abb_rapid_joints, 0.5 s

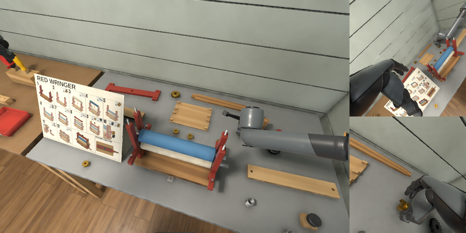R joints 49 67 -86 101 25 -62 112, 580 -312 50, 0 0 -100, 80 -60 0, 44, tips 17 17 123, 26 77 125, 6 77 125, -15 77 121. L joints 3 77 53 128 113 -104 8, 370 349 524, 1 -1 -100, -82 57 -1, 96, tips 17 13 122, 29 -106 123, 6 -107 125, -18 -107 121. Torso joints 697. Base. Head 0 50. Camera 127 0 686, 64 0 -77, 0 -100 0
T_ROB_R: MoveAbsJ [48.9,66.6,-86.4,101.5,25.0,-62.2,112.3], vmax, fine, tool0;
T_ROB_R: g_MoveTo 43.5;
T_ROB_R: Set_thumb [17.1,16.8,123.3];
T_ROB_R: Set_index [26.3,76.8,125.0];
T_ROB_R: Set_middle [5.6,76.8,124.7];
T_ROB_R: Set_ring [-15.3,77.3,121.2];
T_ROB_L: MoveAbsJ [3.2,76.8,53.1,128.0,112.7,-104.1,8.2], vmax, fine, tool0;
T_ROB_L: g_MoveTo 96.0;
T_ROB_L: Set_thumb [16.9,12.7,122.0];
T_ROB_L: Set_index [29.1,-106.0,123.5];
T_ROB_L: Set_middle [5.6,-106.9,124.6];
T_ROB_L: Set_ring [-18.0,-107.0,121.0];
Set_torso [696.6];
Set_base [0.0,0.0,0.0];
Set_head [-0.1,50.5];

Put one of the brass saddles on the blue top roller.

T_ROB_R: MoveAbsJ [46.7,62.9,-86.9,96.4,22.3,-60.1,113.6], vmax, fine, tool0;
T_ROB_R: Set_thumb [17.2,16.7,123.3];
T_ROB_R: Set_index [26.3,76.7,125.0];
T_ROB_R: Set_middle [5.6,76.7,124.8];
T_ROB_R: Set_ring [-15.8,77.7,121.2];
Set_base [-0.1,0.0,0.0];
